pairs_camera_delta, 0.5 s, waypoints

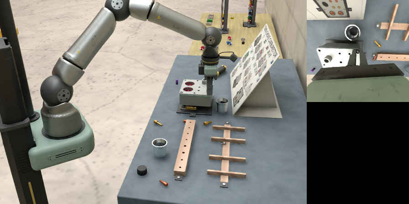R 224 -44 1447, 4 88 47, -8 47 -88, 10. Base. Camera 746, -4 -88 -47

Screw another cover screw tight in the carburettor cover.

position x=+0 y=-1 z=+0 rotation rx=-0.5 ry=-10.5 rz=-5.6 grip=+8 | base forward=+0 left=+0 turn_left=+0.0
